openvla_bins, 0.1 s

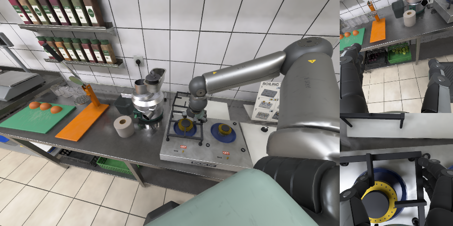R 146 27 696, 12 32 94, 99 7 -15, 94, tips 0 -55 145, 23 49 146, 0 56 146, -23 54 147. L -528 266 176, 13 -24 96, 90 44 -1, 126, tips 0 76 145, 23 -74 147, 0 -74 147, -23 -74 147. Base. Head -24 45. Camera 1472, 0 -71 -71

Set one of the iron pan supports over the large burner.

128 128 128 128 129 127 159 128 117 130 128 132 128 128 135 129 128 136 129 128 128 128 128 128 128 255 128 128 128 128 128 128 128 128 128 128 128 128 128 128 128 128 128
